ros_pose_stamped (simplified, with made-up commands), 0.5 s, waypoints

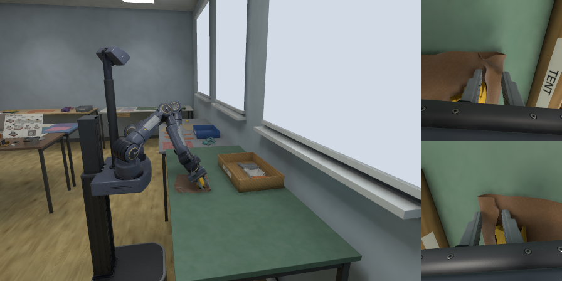R 505 -160 26, 53 0 -85, -85 0 -53, 30. L 513 65 28, 61 1 -79, 79 0 61, 29. Base. Camera 260 -1587 688, 19 95 -25, 98 -19 0
right_pose: {position: {x: 0.5047, y: -0.1596, z: 0.0258}, orientation: {x: -0.682, y: 0.678, z: -0.193, w: 0.195}}
right_gripper: {position: 0.0302}
left_pose: {position: {x: 0.5127, y: 0.0647, z: 0.0278}, orientation: {x: 0.667, y: 0.671, z: 0.232, w: 0.226}}
left_gripper: {position: 0.0293}
base: {forward: 0.0000, left: 0.0000, turn_left: 0.000}

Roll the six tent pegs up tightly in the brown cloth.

right_pose: {position: {x: 0.5200, y: -0.1597, z: 0.0260}, orientation: {x: -0.682, y: 0.678, z: -0.194, w: 0.195}}
left_pose: {position: {x: 0.5293, y: 0.0653, z: 0.0281}, orientation: {x: 0.667, y: 0.671, z: 0.232, w: 0.227}}
